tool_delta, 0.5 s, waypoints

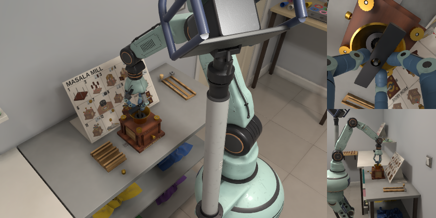R -94 865 945, 3 100 -3, -70 4 71, 24, tips 0 -25 146, 13 8 145, -16 9 145. Base. Camera 1049, 1 68 73, 100 -2 0

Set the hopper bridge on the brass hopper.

R500501524500500500485t500507498i500495499m499497500 B500500500
